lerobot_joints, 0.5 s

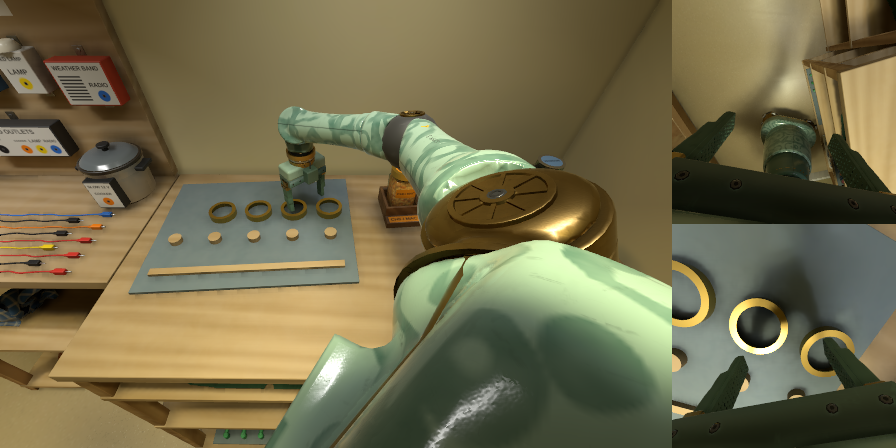R joints 64 61 -69 56 109 -93 41, 474 -564 64, -1 -1 -100, -34 -94 1, 89. L joints 62 -23 21 65 40 -163 65, 569 149 186, -3 0 -100, 0 -100 0, 110. Torso joints 401. Base. Head -59 45. Camera 86 -71 581, 36 -61 -70, -86 -51 0
{"right_j1.pos": 63.7, "right_j2.pos": 61.0, "right_j3.pos": -68.8, "right_j4.pos": 56.2, "right_j5.pos": 108.6, "right_j6.pos": -93.0, "right_j7.pos": 41.1, "right_grip.pos": 81, "left_j1.pos": 62.0, "left_j2.pos": -23.4, "left_j3.pos": 20.6, "left_j4.pos": 64.9, "left_j5.pos": 39.6, "left_j6.pos": -163.3, "left_j7.pos": 65.4, "left_grip.pos": 100, "t1.pos": 401.2, "forward.pos": 0.0, "left.pos": 0.0, "turn_left.pos": 0.0, "pan.pos": -59.3, "tilt.pos": 44.7}

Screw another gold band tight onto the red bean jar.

{"right_j1.pos": 63.7, "right_j2.pos": 60.9, "right_j3.pos": -68.8, "right_j4.pos": 55.9, "right_j5.pos": 108.6, "right_j6.pos": -93.0, "right_j7.pos": 41.0, "right_grip.pos": 81, "left_j1.pos": 62.0, "left_j2.pos": -23.2, "left_j3.pos": 20.5, "left_j4.pos": 64.7, "left_j5.pos": 39.7, "left_j6.pos": -163.1, "left_j7.pos": 65.4, "left_grip.pos": 100, "t1.pos": 401.2, "forward.pos": 23.4, "left.pos": 14.5, "turn_left.pos": 0.0, "pan.pos": -59.3, "tilt.pos": 44.7}
